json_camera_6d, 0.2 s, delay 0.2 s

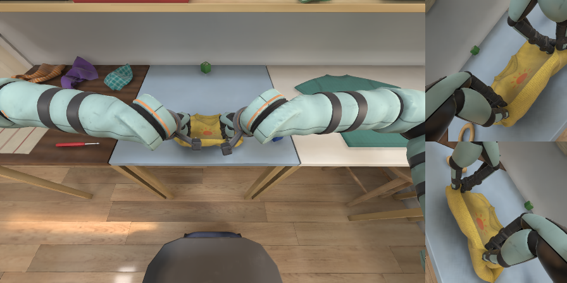R 42 -15 431, 0 54 84, -42 -77 49, 0, tips 13 29 105, 18 42 105, 5 39 106. L -80 -16 431, 0 53 85, -13 84 -53, 0, tips 13 -31 104, 18 -42 105, 4 -39 105. Base. Head 0 40. Camera 448, 0 -54 -84
{"right": {"position": [0.042, -0.015, 0.431], "rotation": [-0.909, 0.349, -0.226, -0.416, -0.767, 0.489], "gripper": 0.000, "thumb": [0.013, 0.029, 0.105], "index": [0.018, 0.042, 0.105], "middle": [0.005, 0.039, 0.106]}, "left": {"position": [-0.080, -0.016, 0.431], "rotation": [0.991, 0.111, -0.072, -0.132, 0.839, -0.528], "gripper": 0.000, "thumb": [0.013, -0.031, 0.104], "index": [0.018, -0.042, 0.105], "middle": [0.004, -0.039, 0.105]}, "base": [0.000, 0.000, 0.000], "head": [0.000, 0.700]}

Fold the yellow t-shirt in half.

{"right": {"position": [0.039, -0.032, 0.407], "rotation": [-0.909, 0.353, -0.222, -0.417, -0.764, 0.492], "gripper": 0.000, "thumb": [0.016, 0.055, 0.095], "index": [0.016, 0.026, 0.098], "middle": [0.005, 0.031, 0.101]}, "left": {"position": [-0.082, -0.033, 0.407], "rotation": [0.991, 0.111, -0.072, -0.133, 0.841, -0.525], "gripper": 0.000, "thumb": [0.016, -0.053, 0.094], "index": [0.016, -0.027, 0.098], "middle": [0.004, -0.033, 0.101]}, "base": [0.000, 0.000, 0.000], "head": [0.002, 0.699]}
